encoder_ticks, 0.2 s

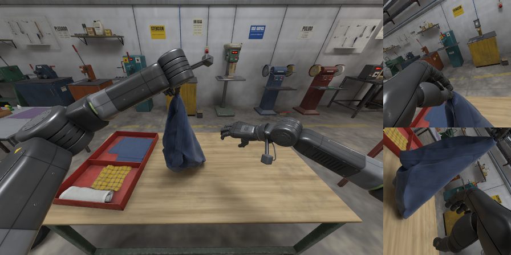R joints 72 60 -65 110 75 -43 -20, 535 -187 1132, 53 4 -85, 40 87 29, 67, tips 15 6 124, 21 88 125, 4 88 125, -13 88 122, -28 88 109. L joints 101 16 -70 88 32 -98 87, 607 55 1336, 54 -5 -84, -76 -45 -46, 0, tips 15 -45 125, 20 -59 126, 2 -49 126, -13 -47 121, -28 -49 109. Torso joints 382. Base. Camera 83 -3 1496, 84 -1 -54, -1 -100 0
2870,2729,1307,3298,2901,1563,1820,67,15,6,124,21,88,125,4,88,125,-13,88,122,-28,88,109,3193,2233,1247,3046,2407,929,3038,0,15,-45,125,20,-59,126,2,-49,126,-13,-47,121,-28,-49,109,382,0,0,2048

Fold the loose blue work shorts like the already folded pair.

2849,2752,1313,3323,2896,1604,1809,67,15,6,124,21,88,125,4,88,125,-13,89,122,-27,88,109,3207,2207,1232,3021,2389,899,3102,0,21,-87,99,20,-33,114,5,-37,119,-13,-47,121,-28,-50,109,382,0,0,2048
